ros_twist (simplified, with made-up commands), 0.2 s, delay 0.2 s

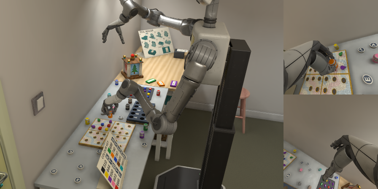R 615 -160 496, 0 0 -100, 100 0 0, 104, tips 9 -10 133, 25 112 135, 7 113 135, -11 113 131. L 575 66 109, 5 -13 -99, -94 -35 -1, 21, tips 16 -32 134, 26 -70 135, 7 -68 135, -11 -47 60. Base. Camera 159 1407 990, 14 -87 -47, -98 -19 4

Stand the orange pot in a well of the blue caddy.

right_twist: {linear: {x: 0.000, y: 0.000, z: 0.000}, angular: {x: 0.00, y: 0.00, z: 0.00}}
right_gripper: {position: 0.104}
right_thumb: {thumb_x: 0.000, thumb_y: 0.000, thumb_z: 0.000}
right_index: {index_x: 0.000, index_y: 0.000, index_z: 0.000}
right_middle: {middle_x: 0.000, middle_y: 0.000, middle_z: 0.000}
right_ring: {ring_x: 0.000, ring_y: 0.000, ring_z: 0.000}
left_twist: {linear: {x: -0.155, y: -0.191, z: 0.006}, angular: {x: -0.01, y: 0.01, z: -0.65}}
left_gripper: {position: 0.006}
left_thumb: {thumb_x: 0.000, thumb_y: 0.000, thumb_z: 0.000}
left_index: {index_x: 0.000, index_y: 0.000, index_z: 0.000}
left_middle: {middle_x: 0.000, middle_y: 0.000, middle_z: 0.000}
left_ring: {ring_x: 0.000, ring_y: 0.000, ring_z: 0.000}
cmd_vel: {linear: {x: 0.000, y: 0.000}, angular: {z: 0.00}}
